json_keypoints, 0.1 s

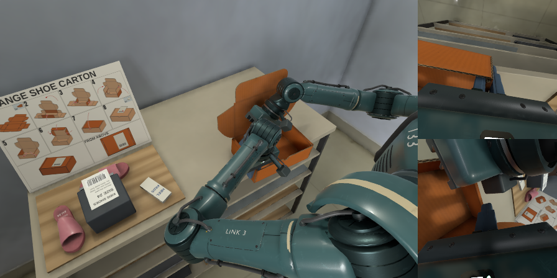R 464 104 96, 5 69 -73, 5 72 69, 0. L 393 118 29, 13 0 -99, 7 100 1, 9. Base. Camera 48 449 696, 60 -32 -73, -51 -86 -4
{"right": {"points": [458.3, 21.4, 183.1, 463.2, 96.4, 89.0, 464.3, 110.9, 102.8]}, "left": {"points": [377.1, 118.0, 147.5, 394.1, 132.1, 28.7, 392.0, 103.4, 28.5]}, "base": [0.0, 0.0, 0.000]}

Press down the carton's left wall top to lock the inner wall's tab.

{"right": {"points": [458.3, 21.4, 181.1, 463.2, 96.4, 87.0, 464.3, 110.9, 100.8]}, "left": {"points": [377.7, 118.6, 145.6, 394.0, 130.6, 26.7, 392.2, 106.5, 26.5]}, "base": [-0.1, 0.0, 0.000]}
